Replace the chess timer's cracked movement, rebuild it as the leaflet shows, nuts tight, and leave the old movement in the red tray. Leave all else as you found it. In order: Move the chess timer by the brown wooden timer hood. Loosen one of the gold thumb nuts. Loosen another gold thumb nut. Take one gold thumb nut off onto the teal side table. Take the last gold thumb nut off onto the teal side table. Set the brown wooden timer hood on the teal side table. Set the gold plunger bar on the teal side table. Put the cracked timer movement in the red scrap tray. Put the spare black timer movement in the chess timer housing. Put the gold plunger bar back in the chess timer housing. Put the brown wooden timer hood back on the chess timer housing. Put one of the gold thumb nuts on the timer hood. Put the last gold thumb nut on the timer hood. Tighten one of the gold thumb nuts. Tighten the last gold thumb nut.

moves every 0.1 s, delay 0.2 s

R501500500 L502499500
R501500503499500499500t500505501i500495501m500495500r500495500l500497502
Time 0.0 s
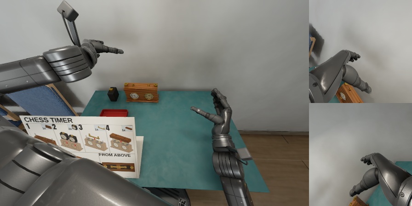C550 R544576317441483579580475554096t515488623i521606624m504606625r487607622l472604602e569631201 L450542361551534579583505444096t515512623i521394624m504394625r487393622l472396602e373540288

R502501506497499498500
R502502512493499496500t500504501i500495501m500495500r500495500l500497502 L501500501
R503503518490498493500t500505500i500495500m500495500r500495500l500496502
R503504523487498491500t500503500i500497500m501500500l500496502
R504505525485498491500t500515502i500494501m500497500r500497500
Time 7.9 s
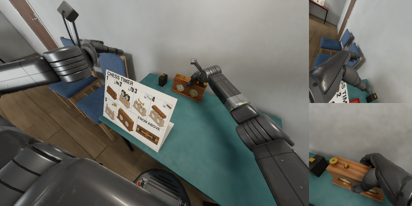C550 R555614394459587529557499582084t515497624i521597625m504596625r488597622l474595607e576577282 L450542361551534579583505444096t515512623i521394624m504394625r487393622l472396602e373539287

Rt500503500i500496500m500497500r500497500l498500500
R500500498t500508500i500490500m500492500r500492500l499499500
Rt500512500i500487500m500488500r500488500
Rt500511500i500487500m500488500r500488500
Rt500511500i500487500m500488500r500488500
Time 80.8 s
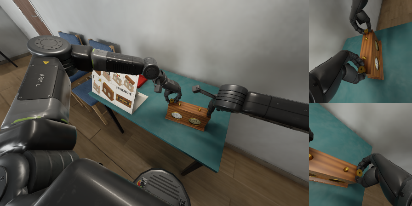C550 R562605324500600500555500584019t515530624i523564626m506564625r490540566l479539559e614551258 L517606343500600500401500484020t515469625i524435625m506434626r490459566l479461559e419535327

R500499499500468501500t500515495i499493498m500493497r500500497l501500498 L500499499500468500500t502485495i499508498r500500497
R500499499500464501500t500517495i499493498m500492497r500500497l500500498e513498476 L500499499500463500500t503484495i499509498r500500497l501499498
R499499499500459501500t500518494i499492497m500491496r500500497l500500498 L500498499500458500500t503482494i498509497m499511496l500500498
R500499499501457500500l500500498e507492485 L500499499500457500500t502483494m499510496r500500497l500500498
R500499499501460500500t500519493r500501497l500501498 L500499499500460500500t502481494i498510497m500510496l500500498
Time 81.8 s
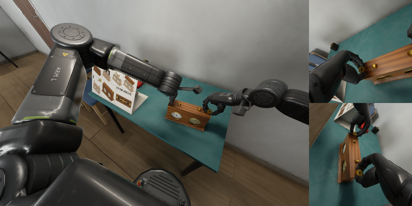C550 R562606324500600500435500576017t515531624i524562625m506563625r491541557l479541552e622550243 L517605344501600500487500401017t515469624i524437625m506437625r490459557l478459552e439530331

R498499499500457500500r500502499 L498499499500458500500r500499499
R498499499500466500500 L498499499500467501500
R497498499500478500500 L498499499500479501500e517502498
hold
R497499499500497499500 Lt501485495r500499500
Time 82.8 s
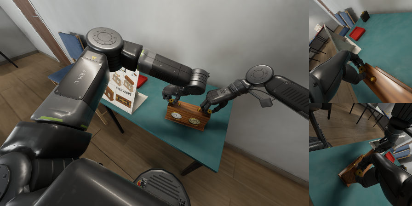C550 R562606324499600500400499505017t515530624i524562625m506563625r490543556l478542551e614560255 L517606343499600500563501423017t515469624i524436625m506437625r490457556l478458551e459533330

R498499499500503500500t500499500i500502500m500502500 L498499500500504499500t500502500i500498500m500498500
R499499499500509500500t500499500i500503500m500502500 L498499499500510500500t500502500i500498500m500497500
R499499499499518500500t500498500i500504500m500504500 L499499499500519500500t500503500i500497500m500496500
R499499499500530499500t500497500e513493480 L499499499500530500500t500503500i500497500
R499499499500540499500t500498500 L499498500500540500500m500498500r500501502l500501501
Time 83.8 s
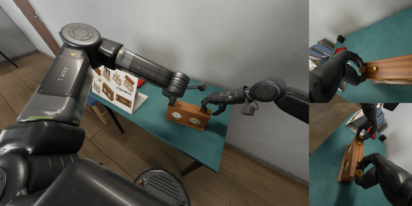C550 R562606324500600499430500572029t515525624i524568625m506569625r490541558l478540552e622555244 L517605343499600500493500400030t515476624i524431625m506430625r490459561l478460555e441530331

R500499500500542500500r500500502e494528508 L499499499500541499500
R501499500501541500500r500500502l501500502 L499499499500540500500r500500502l501500501
R500498500500539500500r500500502 L499499499500539500500r500500502e484495494
R499499500500536499500r500500502l500500502 L500499500499535499500
R499499499500531499500r500500502 L500498501499530499500
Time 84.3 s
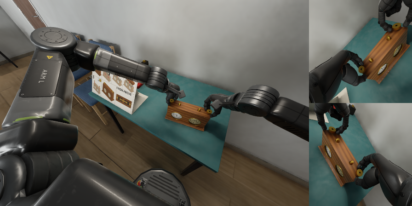C550 R562606324499600500497500600031t515524624i524569625m506570625r490540563l478539557e621562245 L517606343499600500427500432031t515476624i523431625m506430625r490460564l478461559e424531328

R500500499500522499500r500500502l500500501 L500499500500521499500
L500498500
hold
R500499498499500500500 L500498499500500500500
hold
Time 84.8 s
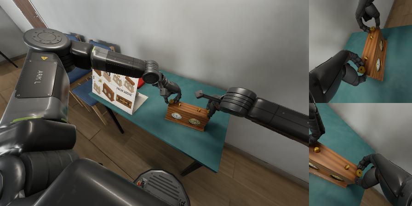C550 R562606325500600501542499591031t515524624i524569625m506570625r490540566l478539559e616564254 L517607344500600500404500470031t515476624i523431625m506430625r490460566l479461559e421531327

L500499499
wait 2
Rt500503500i500499500m500497500 Lt500497500i500503500m500503500
R500499499500499500500t500505500i500493500m500496500 L500499498500499500500t500495500i500505500m500505500
R500499500500498500500i500491500m500496500 L500499498500498500500i500505500m500505500
R500499499500497500500t500504500i500497500m500496500 L500499499500497500500t500496500i500505500m500505500
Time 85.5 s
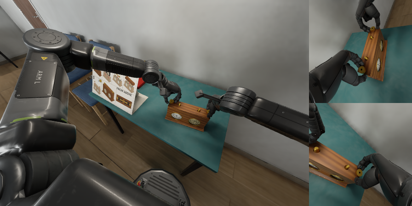C550 R562606325500600500542500591030t515525624i524569625m506569625r490540566l478539559e616564254 L517606344500600500404500470030t515475624i523431625m506431625r490460566l479461559e421531327

R500499499500497500500t500501500i500502500m500496500 L499499499500497500500t500496500i500505500m500501500
R500500499500495500500t500499500m500498500 L499499499500495500500t500497499i500502499m500502499e502495499
R500500499500487500500t501507498i499496499m500497498r500500499 L499499499500487500500t501489497i499505498m500506497r500500498l500500498
R500499498500477500500t501515496i499492499m500495498r500500497l501500497 L499500499500478501500t502483494i499509497m499510496r500500497
R500498499500467500500t501510498i500494499m500497499e514494478 L500499499500467501500t502487496i499507498m499508497l500500497e509504504
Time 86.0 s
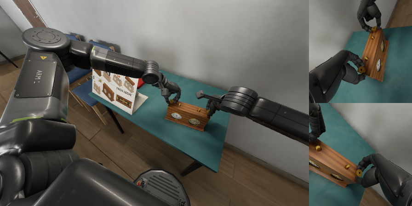C550 R562606325500600500537500593022t515528624i524566625m506564625r490540566l478539559e616563253 L517606344500600500406500465021t515471624i524436626m506434626r490460566l479461559e421530327

R499499499500460501500t500510497m500496498r500500497 L500499499501459500500i499508498r500500497
R499499499500456501500t500512497i499493498m500494498r500500497l501500497e511491481 L499499499501455499500m500508497r500500497l501500498
R499498499501456501500t500514496i498492498m500493498r500500497 L499499500500456500500t501486495i498509497m500509496l501499498
R499498500501457501500t501516494i498491497m500492497r500500497 L499499500500456500500t501483495i498510497m500511496r500500497l500499498e540495505
R499499500501457500500t501519493i499491497m500491496r500500497l500500498 L499499500500456500500t501483494m500510496l500500498
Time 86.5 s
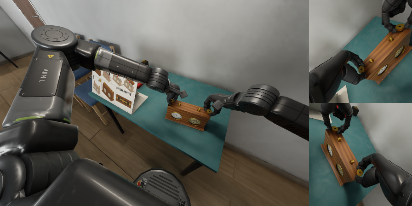C550 R562606324500600499477501597018t516531624i524563625m506564625r490540562l479539556e622560244 L517606343500600500443500418018t516469624i524437625m506435625r490460561l479460556e428530329

R499499500500456500500 L498499499500456501500t500488497i498506498m500507498r500499497l500500498
R499498499500453500500r500501498l500501498 L498499499500453501500l500499498e544503501
R498498499500451500500t500518494i498491497 L498499499500452501500l500499498
R498498499500457500500 L498499499500459500500r499499499e534505499
R498498499500467500500t499515495i498492497m500493497r499501499l500501499 L498499499500468500500l500499499
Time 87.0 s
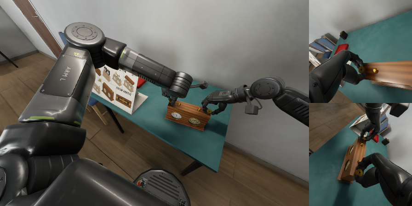C550 R562606325500600499414500551017t516531624i524563625m506563624r491540558l479539553e620562247 L517606344500600500521500402019t516470624i524437625m506436625r491459557l479459553e449530331

R498498499500482500500t499517494i498491497 L497499498500482500500r499499499
R498498499500493500500t500518494m500492497r499501499 Lt500487496r500499499
R498498499r500501499l500501500 L498499499t500485495i499507498m500507497
Rt499513496i499493498m500495498 Lt501483494i499509497m500508496
Rt499512496i499494498r500501499 Lt501481493m500509496
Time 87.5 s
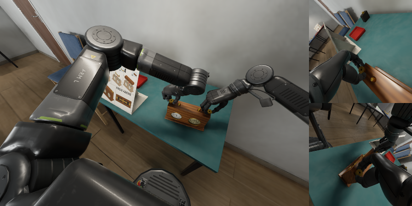C550 R562606324499600499400499505017t516531624i523563625m506563624r490542557l479541551e614563255 L517605343500600500563500423019t515470624i523437625m506436625r490458556l478458551e459532330

hold
R497498499 Lt500482494i498509497
hold
R497498500t499514496
R497498500t499516495i499493498
Rt499518495i499492498m500494498
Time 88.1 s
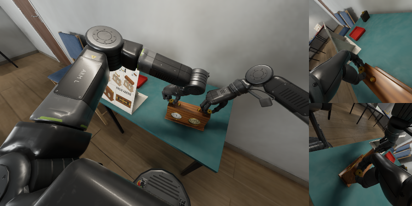C550 R562606324499600499400499505018t515530624i523563625m506563624r490543556l478542551e614563256 L517605343500600500563500423018t516469624i523437625m507436625r490457556l478458551e459532330

Rt499519494i499491498m500493498
R498499499
hold
hold
hold
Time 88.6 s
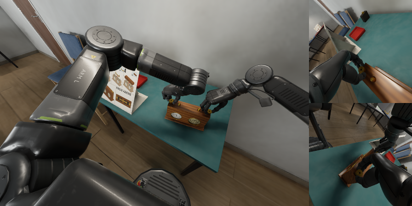C550 R562606324499600499400499505017t514530624i524562625m506563625r490543556l478542551e614563256 L517605343500600500563500423018t516469624i523437625m507436625r490457556l478458551e459532330

R498498500500501500500t500513496i499495498m500495498 Lt500488497i499506499m500506498
R497498500t500503500i500499500m500499500 L498499499500502500500t500497500i500501500m500502500
R497498499500502500500t500499500i500501500m500501500 L498499499500503500500t500501500i500499500m500499500
R497498499500505500500t500499500i500502500m500502500 L498499499500505500500t500501500m500499500
R498498499500513499500t500500499i500503500m500503500 L498499499500513500500t500502499i500499499m500498499
R499499499500522499500t500500499i500503500m500503500 L499499499500523500500t500502500i500498500m500497500
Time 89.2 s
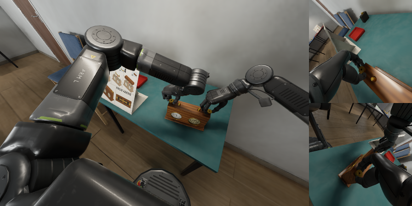C550 R561605324499600499400499507020t514527625i524562625m506563625r490543556l478542551e614563255 L517605343500600500562500421021t516471624i524436625m507435625r490457556l478458551e458532330

R499499499500535499500t501498499i500505500m500504500r500499502l500499501 L499499499500535500500t500503500i500497500m500497500
R499499499501544500500t501497500i500505500m500504500r500497503l500500503 L499499500500544499500e465493500
R499498499501546500500r500498506l500499503e514488477 L499498500500546499500t499502500i500498500m500498500r500502503l500500502
R499499499500544500500t500500501r500499504l501498506 L499498499500544500500t499502500r500502506l501502505
R499498500501544500500r500500503e504494491 L499498500500544499500i500499500r500501505l501503505
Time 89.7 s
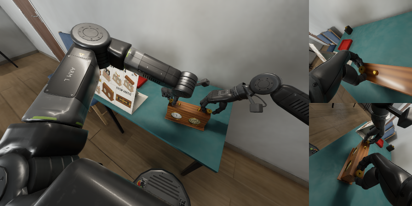C550 R561605324500600500415500553029t515524624i524568625m506568625r490541558l478541552e620562247 L517605343500600500518500402027t516474624i524432625m507432625r490457556l478458551e448529330

R499501499500544501500r500500502l500500503 L499501499500544499500i500499500r500500503l500502504
R499499500500544501500r500500502l500500502 L499499500500544499500r500500502l500500503
R499498500500544500500r500500502 L499499500500543500500r500500502l500500502e469500493
R499499500500542499500r500500502 L499499500500542499500r500500502l500500502e479491492
R500499500500538499500r500500502 L499498500500537499500r500500502
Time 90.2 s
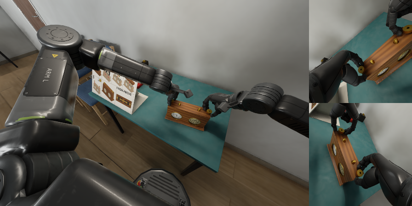C550 R562606325499600500479500598031t515524625i524570625m506570625r490540563l478540558e622560244 L517606343499600500441500419031t515476624i524431625m507430625r490459562l478461557e428531329

R500498499500534499500 L500497500500532499500r500500502l501500501
R500500498500531500500 L500499500500530499500r500500502e492513501
R500499499500531500500 L501498500500531499500
R500499500499533499500 L500499500500533500500e492546507
R499499500499533499500e478494526 L500498500500534500500e496553508
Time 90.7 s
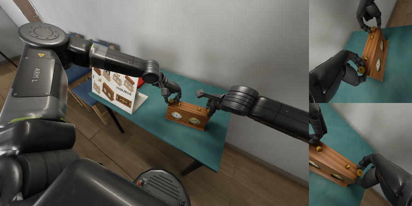C550 R562605325499600501543499590031t515524625i524570625m506570625r490540566l478539559e615562255 L517605343500600500404500472031t515476624i524430625m507430625r490459565l479461559e421529327

R499500499499537500500e477480528 L498500500500538500500e507549506
R499499498499544500500e473467530 L500499499500544500500
R500498498499544499500e472466528 L501499498500543500500
R501498499500535499500e477473520 L501498498500536499500
R501499499500523500500e486483511 L500499499500523500500
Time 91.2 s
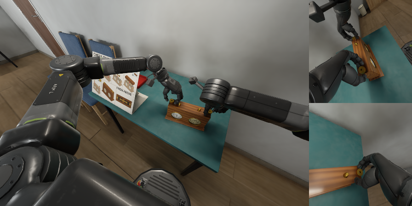C550 R562606325499600501590500544031t515524625i524570625m506570625r490540566l479539559e604556269 L517606343500600500407500537031t515476624i524430625m507430625r490459566l479461559e423551330

L501499499501511500500
hold
hold
hold
L500499499
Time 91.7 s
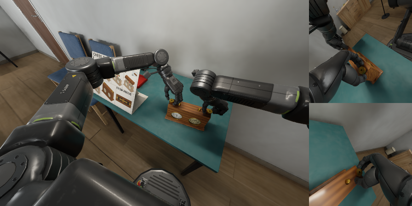C550 R562605324500600501600500509031t515524625i524570625m506570625r490540566l479539559e597547274 L517605343500600500427501568031t515476624i524430625m507430625r490459566l479461559e431553332

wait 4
R502499498
hold
hold
hold
R500499499t500504500i500498500m500498500 L500499499500499500500t500498500i500502500m500502500
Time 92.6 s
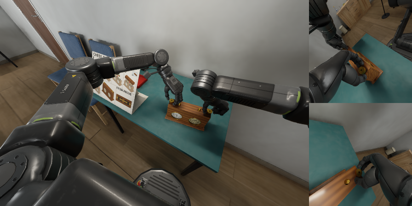C550 R562605324500600500600500509031t515524625i524570625m506570625r490540566l479539559e598547274 L517605343500600500427500568031t515476624i524430625m507430625r490459566l479461559e431553332

R500499500500499500500t500506500i500492500m500492500e499493500 L499499500t500493500i500504500m500505500
R500499500500498500500i500496500m500496500e499490500 L499499500500498500500t500491500i500504500
R500499500500498500500t500505500i500495500m500496500e500489499 L500498499500497500500t500497500i500504500m500505500
R500499499500497500500t501503499i499498500m500499500e500490499 L500499498500497500500t500502500i500504500m499500500
R500498499500495500500t501511496i499494498m500495498r500501498l500500499e501490498 L500499499500495500500i500504500
R500499499500487500500t502518494i498491497m500491496r500500497l501500497e504487495 L500499499500487500500t500496499i500501500m500503499
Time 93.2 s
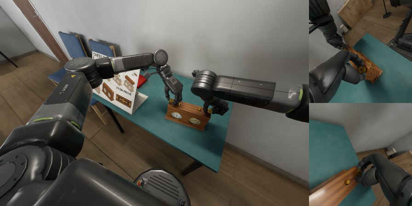C550 R562605325500600500599500512021t515529625i524565625m506565625r490540566l479539559e597544274 L517605343500600500425500566021t515471624i524435625m507434625r490459566l479461559e430553332

R501499499500478500500t502520493i498489496m500490496r500500497 L500498499500478500500t501488497i499504498m500507498r500500498l500500498
R501498499500467500500r500500497l501501497 L499499499500467500500t501483495i498506497m500509497r500500497
R501498499500458500500r500500497 L500499499500458500500t502486496i499506498m500507497l500500497
R500498499501458500500t501520493i499490497r500500497l500500498 L500498499500458500500t502486496i499507498m500509497r500500497e481476493
R500498499501462501500r500500497l500500498 L500498499500462500500t502484495i499509497m499510496r500500497l501499498
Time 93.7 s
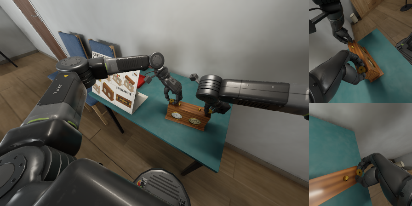C550 R562606325500600500591500542017t515531624i523563625m506563624r490540562l479540556e602539269 L517605343500600500408500539018t514469623i524437625m506435625r490459564l479461558e423552330

R500499499500465501500 L500498499500465500500t503482494m499511496r500500497l501499498
R500499499500466500500r500501497l500501498 L500499499500465500500r500500497l500499498e500482498
R500498499501466500500 L499499499500465500500m500510496l500500498
R500498499500466500500 L499499499500466500500r500499497l500500498
R500499499500462500500r499501499l500501499e514498476 L500499500500462500500e514494504
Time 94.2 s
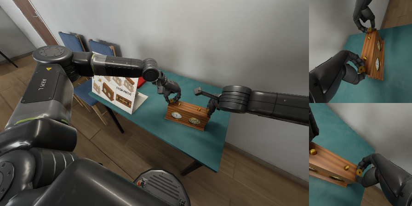C550 R562606325500600500542500591017t515531624i524563625m506563625r490540558l479540553e614539256 L517606343500600500404500471017t515469624i524437624m506436625r490460560l479460554e417541328

R499499499500459501500 L500499500500458500500t502483495l500499498
R499499499500459501500 L499498500501458500500t501488496i498506498m500507497r499499499
R499499500500462501500r500502499l500500499 L499499500501462500500t501485496i498507498m500508497r499499499
R499499500501464500500 L499499500500463500500e534497506
R499498500501465500500 L499499500500464500500t500485495r500499499
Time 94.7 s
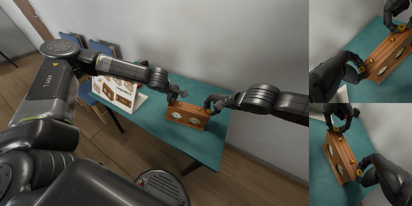C550 R562606325500600499475500597017t515531624i524563625m506563625r490542556l478542551e621539245 L517606344500600500445500417017t516469624i524437625m506436625r490458557l478459551e425539330

R498498500500465500500e501529504 L499499500500465501500t500484495
R498499500500464500500e498540509 L498499500500465501500
R499499499500459500500 L498499500500460500500t500487496i499506499m500507498
R499499499500454500500 L498499499500455500500t501486496m500507497e540501499
R498499499500459500500 L498499499500459500500t501487496e536490496
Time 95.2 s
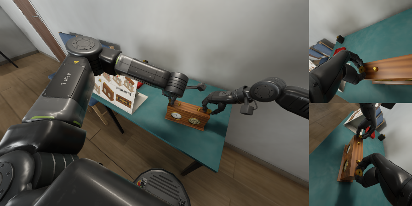C550 R562606325500600500422500562017t515531624i524563625m506563625r490543556l478542551e621550246 L517606344500600500507500400018t515469624i524437625m506436625r490457556l478459551e442538333

R498499498500469500500 L498499499500469501500e528483494
R498498498500482500500 L498499499500483501500
L498499499500494500500i499505498
hold
R498499499 Lt501484495i499506498m499507497
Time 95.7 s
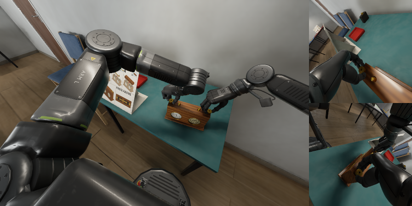C550 R562605325499600500400499506017t515531624i524563625m506563625r490543556l478542551e615556255 L516605343500600500563501422018t515470624i524437625m507436625r490457556l478459551e458534331

Rt501515495i499492498m500492497 Lt501486496i499505499m499506498
Rt500506498i500497499m500497499 L498499500500501500500t500495499i500502500m500502499
R499499499500501499500t500499500i500501500m500501500 L498499500500502500500t500501500i500499500m501500500
R499499499500503499500i500502500 L498499499500503500500t500501500m501499500
R499498499500505500500t500499500i500502500m500502500 L499499499500505500500t500502500i500498500m500498500
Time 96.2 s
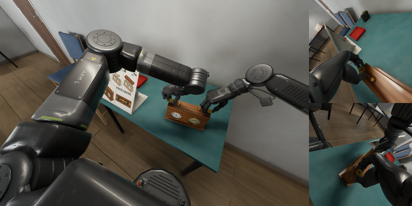C550 R562605325499600499400499505018t514530624i524563625m506563625r490543556l478542551e615556256 L516605343500600500564500423018t515470624i524437625m506436625r490457556l478459551e458534331

R499498499500512500500t500499500i500503500m500502500 L499499499500512500500t500502500i500498500m500497500e493495500
R499499499500521500500t501496500i500504500m500504500 L499499499500521500500t500504500i500496500m500496500
R499499499501532500500 L499499499500533499500t500503500
R499499499501542500500r500499502l500499501e509498485 L499499499500543499500r500501502l500501502e465494501
R499498499500544500500m500501500r500498504l500499504e512483478 L499498500500544500500m500499500r500501504l500501503
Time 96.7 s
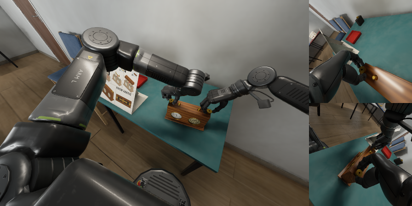C550 R562605325500600499403500523025t514527624i524567625m506567625r490543556l478542551e617555252 L516605343499600500549501413026t515474624i524434625m507433625r490457556l478459551e455533331

R499498499500541500500t500499500m500501500r500496505l500499503 L499498500500541500500i499499500r500503505l501503504
R499498499501539500500i499501500r500499506l501499505 L499499500500539499500t500501500r500501506l501501505
R498499500501538500500r500500504l501500503e501493497 L499499500500538499500m499499500e464502496
R499499500500537500500r500501503l500500503 L499499499500537499500r500499503l500500503
R500499500500539500500r500500502l500500502 L500499499500538499500r500500502
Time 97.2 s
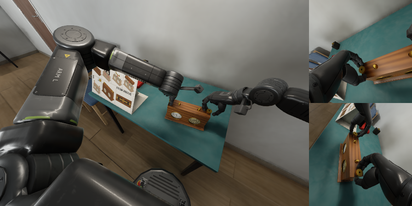C550 R562605325500600500438500578030t515525624i524569625m506569625r490540560l478540554e622548243 L517605344499600500483500401030t515475624i524431625m507431625r490460561l479461555e436532331

R500499499500540500500r500500502 L499500499500539500500r500500502l500500502e474502494
R499499500501540500500 L499499500500540500500e483493493
R499499500501537500500l501500501 L499498500499536499500r500500501
R500501499500534500500r500499501 L499499500499533499500
R500498499499532500500 L501497501500531499500
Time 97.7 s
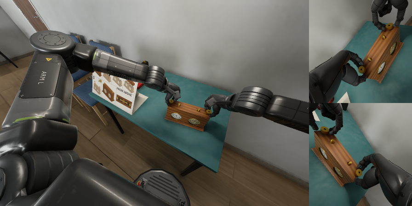C549 R562606325499600501509499600031t515524624i523570625m506570625r490541565l478540558e620548248 L517606344499600501419500441031t515476624i523431625m506430625r490459566l479461560e422532328

R499499499499532500500l500499501e480498527 L501499500500531499500e494525505
R499499499499533499500 L500499499500533499500e495541506
R500499499499534499500 L499500499500534500500e499545506
R499499499499538500500e475499527 L499499499501538500500
R499500499499543500500e469483529 L500499499501544500500
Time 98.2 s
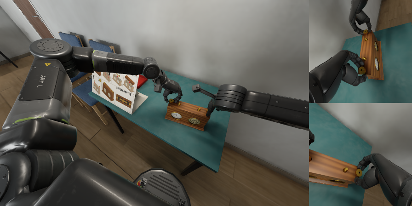C550 R562605325499600501564500577031t515524624i523570625m506570625r490540566l479539560e612548261 L517605344500600500400500496031t515476624i523431625m506430625r490459566l479461560e419540328

R500499499500541499500e467471526 L501499499500542500500
R501498499500534499500e473473518 L501499498500534500500e528514507
R501498498500523500500e483483510 L500498498500523500500
L500499498500511500500
hold
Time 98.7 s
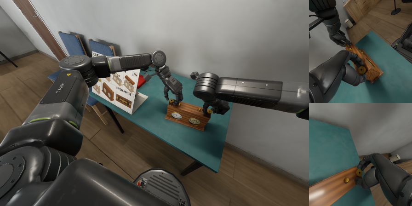C550 R562605325500600501597499523031t515524624i523570625m506570625r490540566l478539560e597539273 L517605343500600500417500556031t515476624i523431625m506430625r490459566l479461560e429552331

hold
R500499499500500500500
Rt500505500i500495500m500496500 Lt500495500i500504500m500505500
R499499500500499500500t500509500i500490500e497495501 L500499500500499500500m500510500
R499499500500498500500t500504500i500496500m500496500e497491500 L500499500500498500500i500504500m500504500
R500498500500498500500t500498500i500498500m500495500e497492500 L499499499501497500500t500496500i500504500m500505500
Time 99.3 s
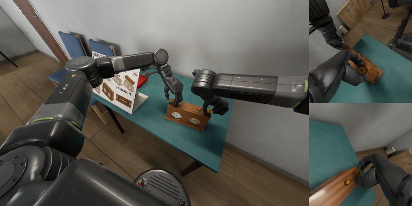C550 R562605324500600500600500509029t515525624i523569625m506569625r490540566l478539560e595537274 L517605343500600499427501568029t515475624i523432625m506431625r490459566l479461560e431553332

R500499499500497500500i500501500e499493499 L499500499501497500500t500501500i500504500m500499500
R500499499500496500500t501503499i500498499m500499499 L500500499500497500500t499500500i500502500m500501500
R500499499500491500500t501512498i499494499m500496498r500501498l501500498 L500500499500492500500t501492498i500502499m500504498r500500499l500500499
R500498499500483500500t502517496i499491498m500494497r500500497 L500498500500483500500t501484496i499506498m500508497r500500497l501500497
R500499499500472500500t501514497i499492498r500500497l501500497 L499498499500471500500e480491495
